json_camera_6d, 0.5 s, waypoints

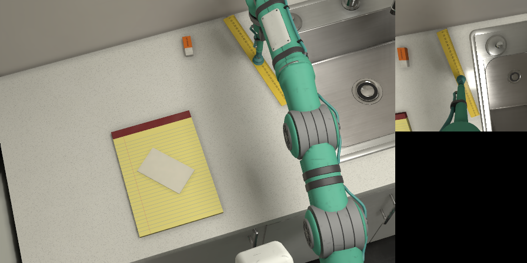R 168 -197 1826, 3 43 90, 96 -28 10, 0. Camera 1559, -3 -44 -90
{"arm": {"position": [0.168, -0.197, 1.826], "rotation": [-0.291, -0.859, 0.421, 0.956, -0.276, 0.097], "gripper": 0.000}}

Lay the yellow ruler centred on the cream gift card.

{"arm": {"position": [0.133, -0.177, 1.765], "rotation": [-0.291, -0.861, 0.418, 0.956, -0.276, 0.097], "gripper": 0.000}}
